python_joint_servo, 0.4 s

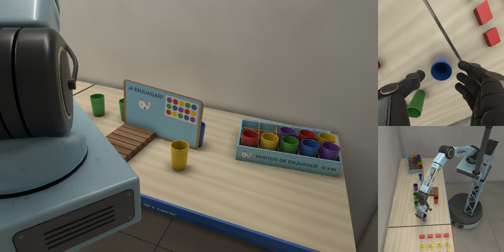R joints -69 63 17 66 -19 53 2, 233 833 117, 0 0 -100, 5 100 0, 75, tips 0 -51 175, 30 48 178, 0 48 178, -30 48 178. Torso joints 627. Base. Camera 47 -386 584, 53 70 -49, 82 -58 5
arm.servo_j([-1.213, 1.101, 0.299, 1.155, -0.339, 0.933, 0.042])
arm.gripper.move(0.075)
arm.move_thumb(0.000, -0.051, 0.175)
arm.move_index(0.030, 0.048, 0.178)
arm.move_middle(0.000, 0.048, 0.178)
arm.move_ring(-0.030, 0.048, 0.178)
torso.move(0.627)
base.move(0.000, 0.000, 0.000)

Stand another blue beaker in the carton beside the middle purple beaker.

arm.servo_j([-1.216, 1.131, 0.293, 1.146, -0.343, 0.911, 0.044])
arm.gripper.move(0.068)
arm.move_thumb(0.000, -0.046, 0.175)
arm.move_index(0.030, 0.043, 0.178)
arm.move_middle(0.000, 0.044, 0.178)
arm.move_ring(-0.030, 0.044, 0.178)
